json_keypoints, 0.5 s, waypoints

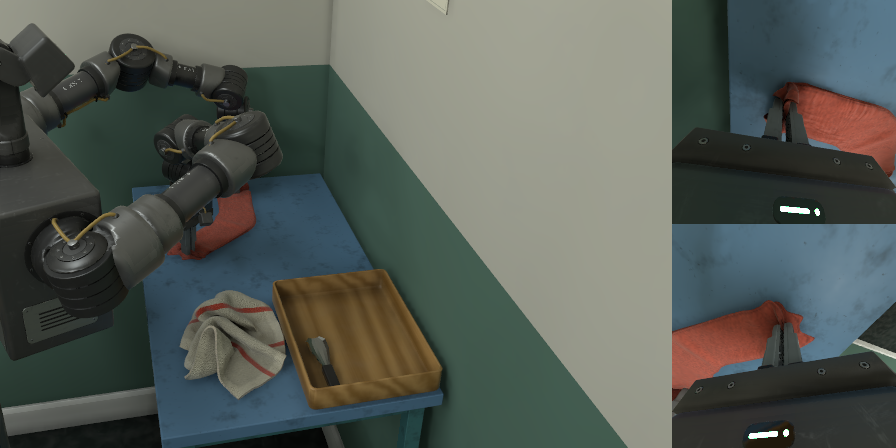R 414 115 16, 4 10 -99, -97 -24 -6, 3. L 647 308 15, -2 -5 -100, -35 -94 6, 7. Base. Camera -232 -1230 969, 53 67 -51, 80 -59 6
{"right": {"points": [409.6, 102.5, 135.4, 425.3, 117.4, 16.8, 403.0, 111.8, 15.4]}, "left": {"points": [649.1, 314.7, 135.0, 642.3, 295.7, 16.0, 651.6, 320.8, 14.5]}, "base": [0.0, 0.0, 0.000]}

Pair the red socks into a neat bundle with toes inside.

{"right": {"points": [427.1, 108.3, 165.4, 443.0, 127.3, 47.6, 424.1, 121.1, 45.7]}, "left": {"points": [649.9, 315.5, 129.8, 642.5, 296.5, 10.8, 651.9, 321.9, 9.2]}, "base": [0.1, 0.0, 0.000]}
